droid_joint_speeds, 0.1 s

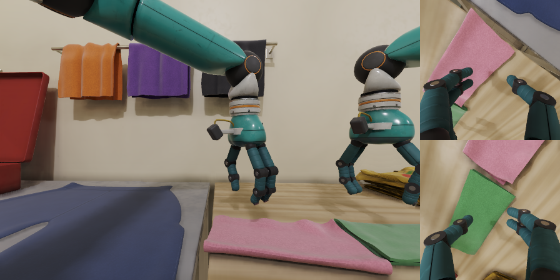R joints 126 76 -99 94 108 -79 6, 547 -271 866, -3 2 -100, 82 58 -2, 60, tips 0 -39 146, 12 38 147, -12 38 147. L joints 137 34 -105 78 115 -69 -82, 551 -29 861, 4 -3 -100, 84 54 2, 60, tips 0 39 146, 12 -38 147, -12 -38 146. Torso joints 365. Base. Head 6 0. Camera 182 9 959, 100 10 0, 10 -100 0

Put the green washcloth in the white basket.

[-0.05, 0.08, 0.05, 0.07, -0.07, -0.05, -0.53, 0.52, 0.000, 0.000, 0.000, 0.000, 0.000, 0.000, 0.000, 0.000, 0.000, 0.01, -0.08, -0.01, -0.03, 0.07, -0.02, 0.54, 0.53, 0.000, 0.000, 0.000, 0.000, 0.000, 0.000, 0.000, 0.000, 0.000, 0.000, 0.000, 0.000, 0.00, 0.00, 0.00]
